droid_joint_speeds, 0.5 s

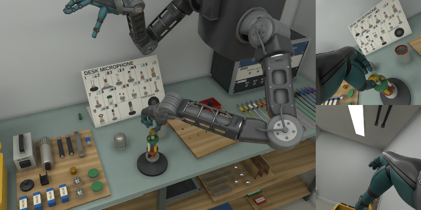R joints 36 15 -29 128 -6 -67 44, 583 -62 629, 76 30 -57, 61 -7 79, 96, tips 15 -12 123, 21 106 124, 4 106 125, -13 107 122. L joints 23 53 -49 119 68 -54 -28, 395 118 232, 2 -5 -100, -27 96 -5, 25, tips 15 -27 124, 23 -67 125, 6 -67 125, -10 -40 66. Torso joints 602. Base. Camera 734 885 1009, -33 -71 -62, -91 41 2

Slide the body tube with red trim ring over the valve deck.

[0.00, 0.00, 0.00, 0.00, 0.00, 0.00, 0.00, 0.00, 0.000, 0.000, 0.000, 0.000, 0.000, 0.000, 0.000, 0.000, 0.000, 0.000, 0.000, 0.000, 0.02, -0.01, 0.01, 0.06, -0.04, -0.06, 0.10, 0.40, 0.000, 0.044, 0.000, 0.002, -0.044, 0.000, 0.000, -0.042, 0.000, 0.000, 0.000, 0.000, 0.000, 0.000, 0.000, 0.000]
